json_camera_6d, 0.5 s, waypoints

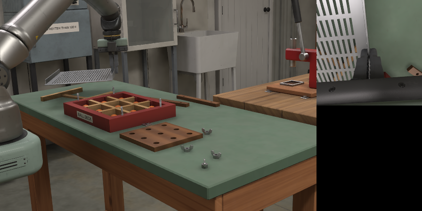R -168 -136 1709, 5 97 23, 100 -6 1, 3. Base. Camera 369, -5 -97 -24
{"arm": {"position": [-0.168, -0.136, 1.709], "rotation": [-0.019, -0.232, 0.973, 0.998, -0.057, 0.006], "gripper": 0.003}, "base": [0.000, 0.000, 0.000]}

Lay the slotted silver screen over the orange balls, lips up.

{"arm": {"position": [-0.069, -0.114, 1.542], "rotation": [-0.466, -0.189, 0.864, 0.885, -0.127, 0.449], "gripper": 0.000}, "base": [0.000, 0.000, 0.000]}
